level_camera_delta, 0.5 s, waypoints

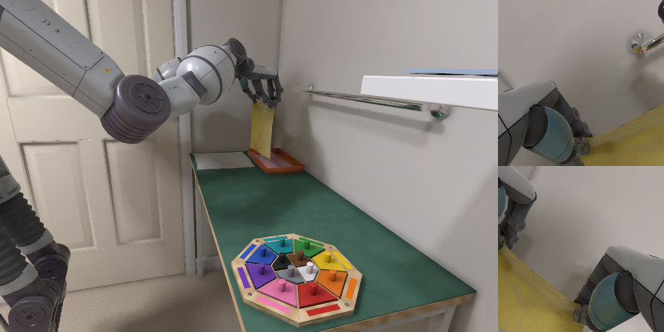R 90 102 1108, 34 92 22, 77 -40 49, 0, tips 20 50 153, 27 65 155, 6 62 154. L 33 105 1295, 37 92 15, -84 40 -37, 0, tips 22 -51 154, 33 -64 155, 7 -60 154. Base. Camera 1128, 1 31 95, 100 -3 0

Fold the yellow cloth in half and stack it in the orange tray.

R500505503500500500501t505527489i502478491m501493496 L503505503t502472489i495521491m500507496 B500499500
